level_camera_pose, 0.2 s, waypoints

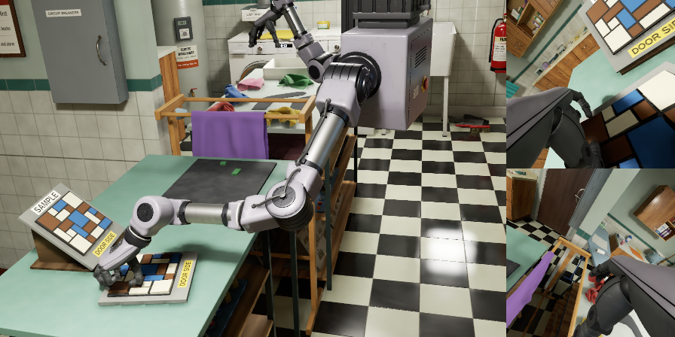R 18 381 2144, 0 100 0, -88 0 48, 96, tips 15 -12 123, 26 105 124, 5 106 125, -16 106 122, -40 102 103. L -380 761 1103, -1 99 -11, 99 2 10, 26, tips 15 -18 109, 23 -73 110, 5 -45 63, -12 -43 56, -28 -40 51. Base. Camera 783, -3 39 92, 100 7 0
R505595786500600500412500548096t500500500i500500500m500500500r500500500l500500500 L405690526499599489599502510026t500500500i500500500m500500500r500500500l500500500 B500500500

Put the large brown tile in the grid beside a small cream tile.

L405689526499599489599502510027t500501500i500499500m500500501r500500501l500501501
